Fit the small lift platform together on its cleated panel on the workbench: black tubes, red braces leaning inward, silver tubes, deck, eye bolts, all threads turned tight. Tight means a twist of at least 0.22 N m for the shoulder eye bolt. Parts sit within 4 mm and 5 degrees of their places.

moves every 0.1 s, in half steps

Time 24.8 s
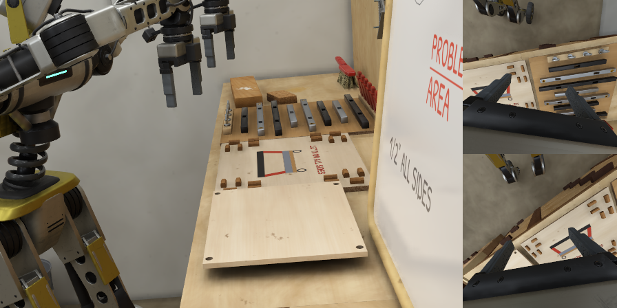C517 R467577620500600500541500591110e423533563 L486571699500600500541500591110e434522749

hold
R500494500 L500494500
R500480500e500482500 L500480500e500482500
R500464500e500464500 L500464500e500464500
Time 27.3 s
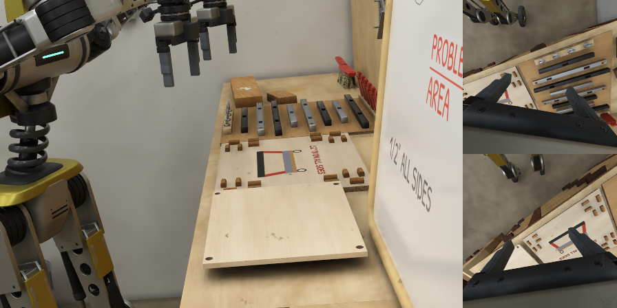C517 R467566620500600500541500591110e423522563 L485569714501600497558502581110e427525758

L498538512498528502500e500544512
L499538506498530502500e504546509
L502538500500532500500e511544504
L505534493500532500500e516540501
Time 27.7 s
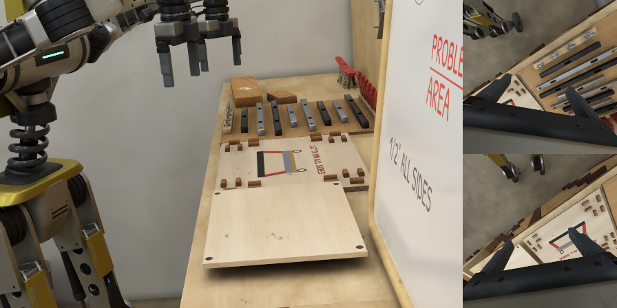C517 R467566620500600500541500591110e423522563 L485578716499600495575504566110e428535760

L504530487502532500500e518536499
L505526485502532498500e519532497
L507522485502532498500e519526495
L507518485502528498500e521520496
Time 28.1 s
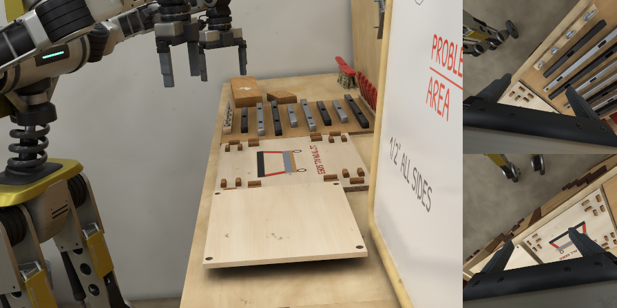C517 R467566620500600500541500591110e423522563 L487584713499600497589503546110e432542759

L507514485504524499500e518516493
L506510487504522499500
L504508489502518498500
L503506492502512498500
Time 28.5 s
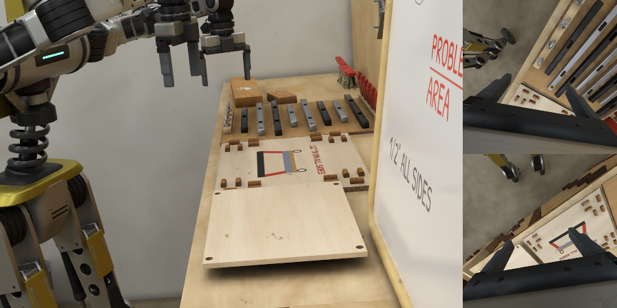C517 R467566620500600500541500591110e423522563 L488586710500600499595501531110e435545758

L503504494502508500500
L503502496500504500500
L500500500
hold
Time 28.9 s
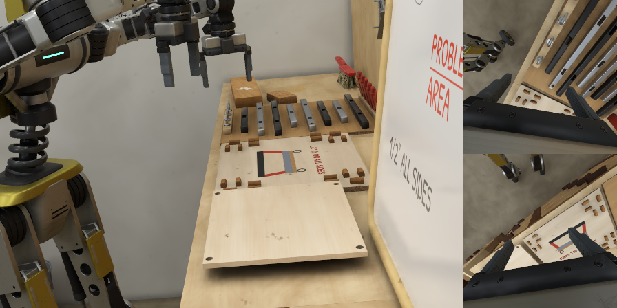C517 R467566620500600500541500591110e423522563 L488587709500600500596500527110e436545757

hold
hold
B500500504
B500500513
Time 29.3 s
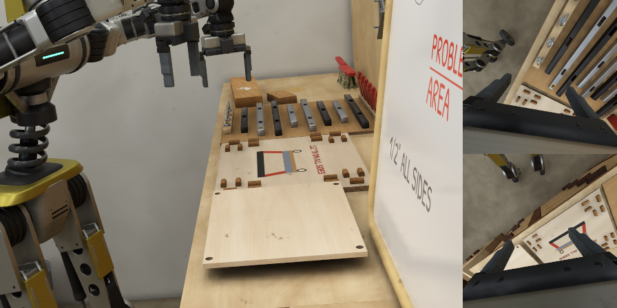C517 R467566620500600500541500591110e423522563 L488587710500600500596500527110e436545758

B500500526
B500500538
R502500502 L500500502 B500500549
B500500558
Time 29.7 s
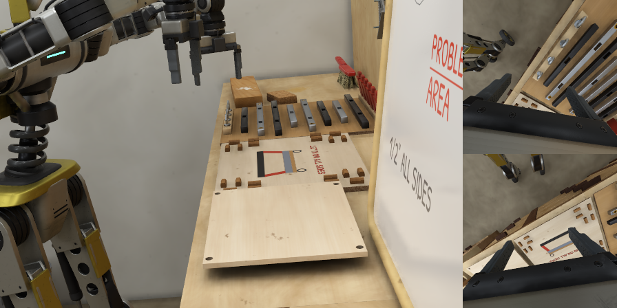C517 R469566631500600500531500595110e432522570 L480587722500600500593500538110e423545764

R499500502 L499500502 B500500565
B500500571
R499500502 B500500575
B500500577
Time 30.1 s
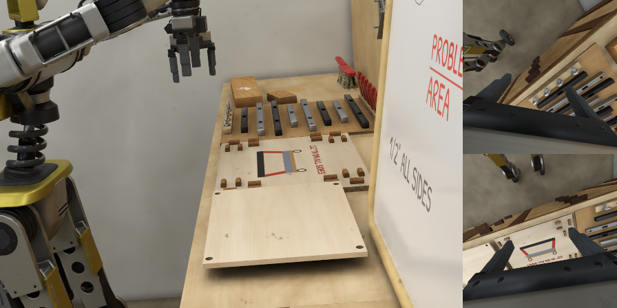C517 R470566652500600500510500599110e446522585 L462587744500600500583500556110e397545773

B500500576
B500500574
B500500570
B500500564
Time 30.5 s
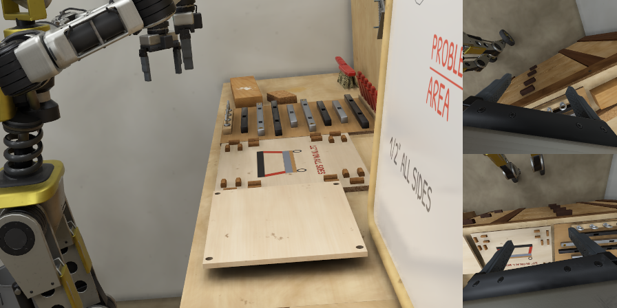C517 R465566675500600500487500599110e458522604 L437587762500600500568500573110e367545776

B500500556
B500500546
B500500535
R500500497 B500500523
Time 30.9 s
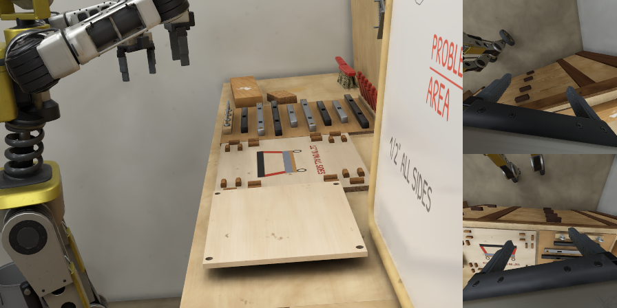C517 R460566689500600500473500596110e463522617 L419587771500600500557500582110e348545774

L502500499 B500500511
R503500497 L503500497 B506500503
R502500499 B518500500
B534500499
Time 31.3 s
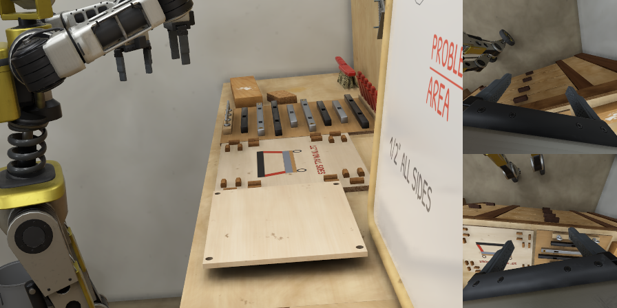C517 R462565691500600500471500596110e466522619 L419586772501600500555500584110e349545775

B547500499
B554500500
B555500500
B549500500
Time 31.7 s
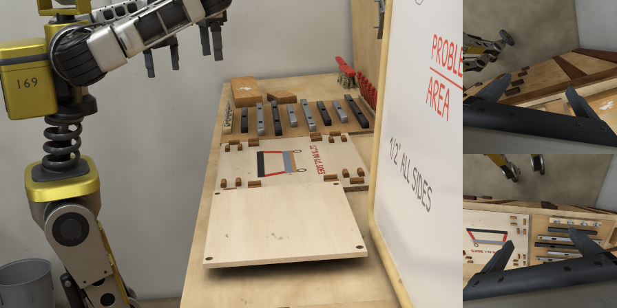C517 R484566697500600500471500596110e487522626 L441587779500600500555500583110e370545781

B539500500
L497498500 B524500500
hold
B499500494
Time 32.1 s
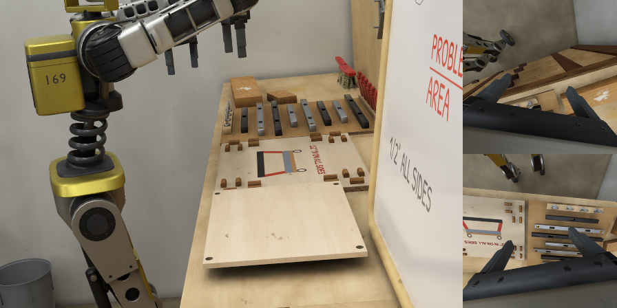C517 R496566701499600500472500596110e499522629 L453587782500600500555500583110e382545785

B497500484
B499500473
L504502499 B500500464
R503500497 B501500455
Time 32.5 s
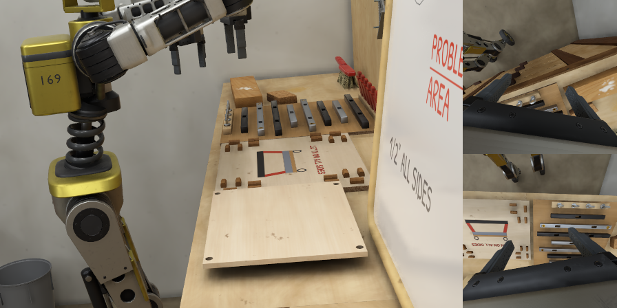C517 R497566694500600500479500598110e496522622 L461587778500600500561500579110e391545786

L501500499 B501500447
B501500440
B500500434
B500500428
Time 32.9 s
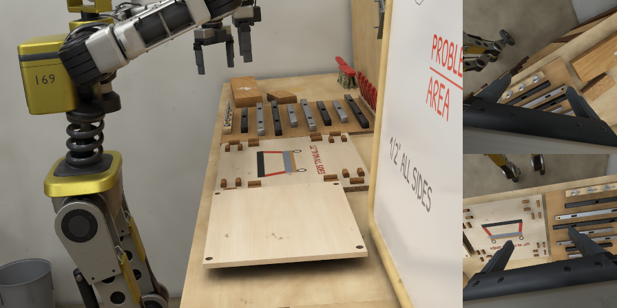C517 R503566676500600500496500600110e489522606 L483587766500600500574500567110e415545786

B500500424
B500500421
L501500498 B500500420
B500500420
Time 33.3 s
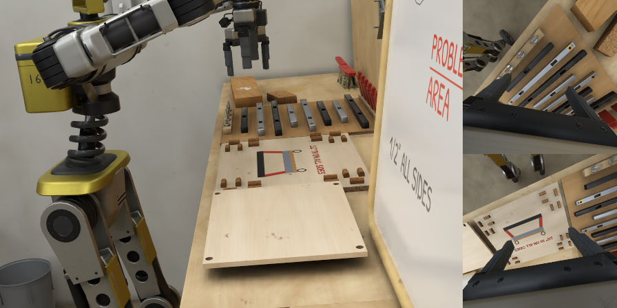C517 R505566652500600500520500598110e474522587 L506587744500600500588500548110e445545780

B500500421
B500500423
B500500427
B500500432
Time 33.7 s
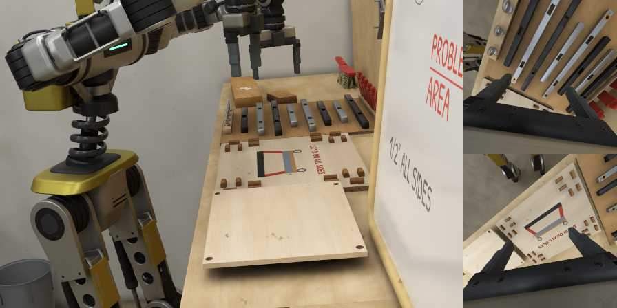C517 R501566629500600500542500591110e457522573 L524587718500600500597500526110e473545767

L500500502 B500500438
B500500445
B500500453
B500500462
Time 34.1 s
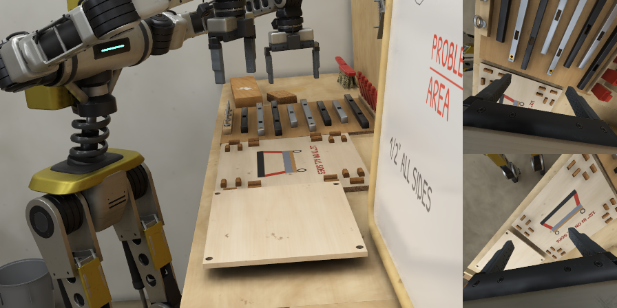C517 R495566612500600500557500582110e442522565 L533586696500600500600500509110e491545753

L500500502 B500500471
B500500480
R500500502 B500500490
L498500502
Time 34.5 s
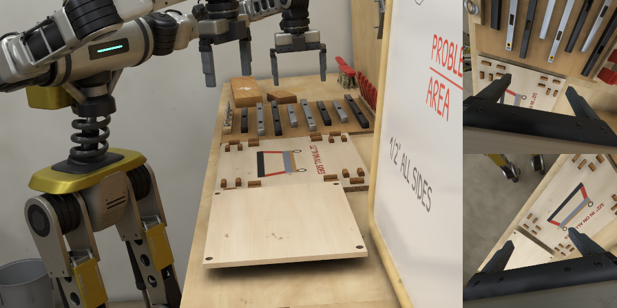C517 R492566607500600500562500578110e436522563 L536586688500600500600500503110e497545748

hold
hold
hold
hold
E498509
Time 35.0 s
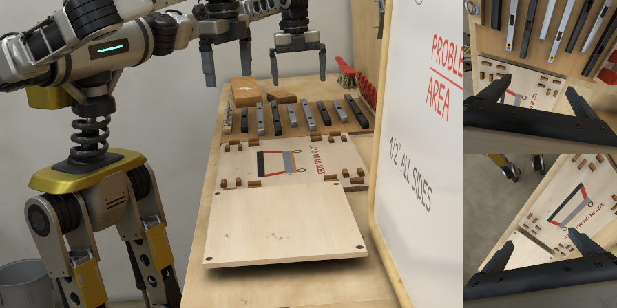C517 R492566607500600500562500578110e436522563 L535586688500600500600500503110e497545748

E493527
E490540
E490537
hold
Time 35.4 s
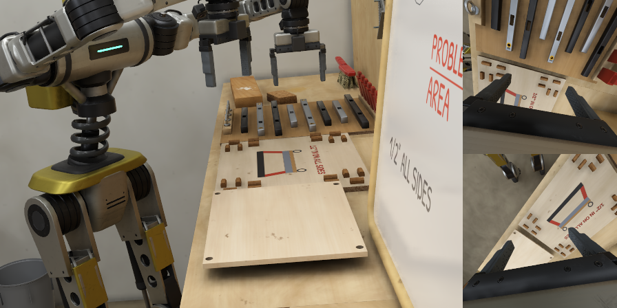C517 R492566607500600500562500578110e436522563 L535586688500600500600500503110e497545748

hold
hold
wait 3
R498500498
R491502491500496500500
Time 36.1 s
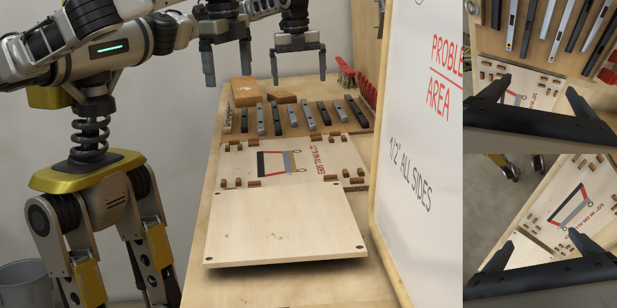C517 R492566607500600500562500578110e436522563 L535586688500600500600500503110e497545748

R482506482500492500500
R466512466500488500500
R452516449500482500500
R438520437500476500500
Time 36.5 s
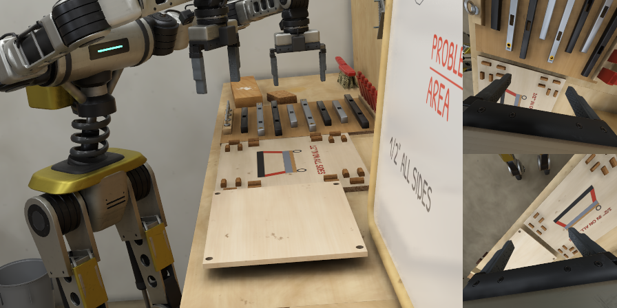C517 R485568600500600500555500584110e430524554 L535587688500600500600500503110e497545748

R429524428500472500500
R425524424500472502500e420520435
R425524424500472502500e415522441
R425524424500470502500e409524448
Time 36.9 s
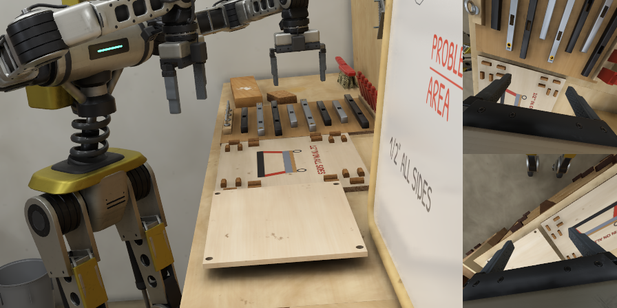C517 R470573584501600500536499593110e413529540 L535586688500600500600500503110e497545748

R427526424500470502500
R427526424500472500500
R427524426498472500500
R425524426498472502500
